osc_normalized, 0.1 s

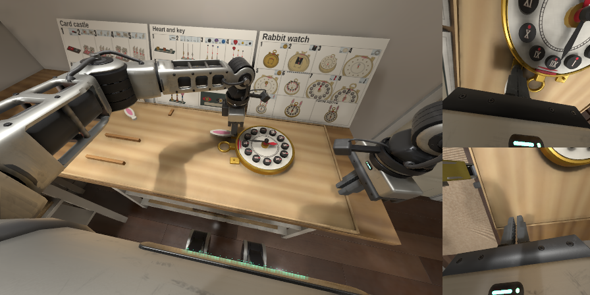R 300 -260 90, 0 0 -100, 100 8 0, 6. L 491 32 42, 0 0 -100, -100 -10 0, 0. Base. Head 10 53. Camera 113 13 438, 59 10 -80, 17 -98 0

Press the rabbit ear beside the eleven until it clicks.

[0.000, 0.000, 0.000, 0.000, 0.000, 0.000, 0.86, 0.008, 0.091, 0.038, 0.001, 0.002, -0.042, 0.53, 0.000, 0.000, 0.000, 0.000, 0.000]
